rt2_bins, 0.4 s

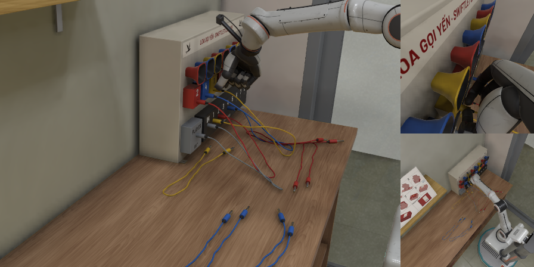R 784 -226 196, 47 19 -87, 6 -98 -18, 0, tips 21 50 155, 26 80 158, 10 64 89, -15 61 79, -32 59 72. Base. Camera 173 1243 684, 38 -84 -37, -90 -43 4

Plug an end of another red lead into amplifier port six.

0 104 117 136 125 129 82 232 130 123 128 127 135 127 128 128 136 129 125 133 128 126 134 128 128 128
